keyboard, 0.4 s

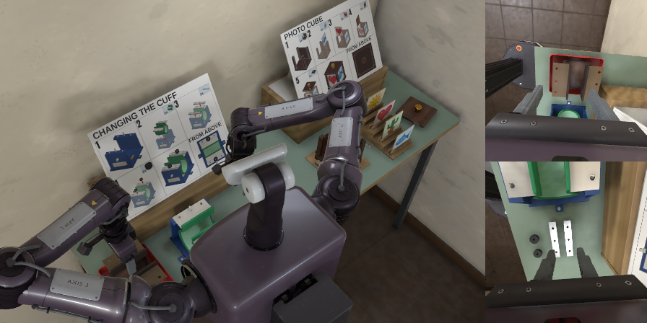R 25 1408 1064, 0 100 0, -63 0 78, 37. L -289 1311 752, 0 100 0, -63 0 78, 80. Base. Camera 1572, 2 77 64, 100 -2 0

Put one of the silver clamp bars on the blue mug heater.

R> d13 f73 w17
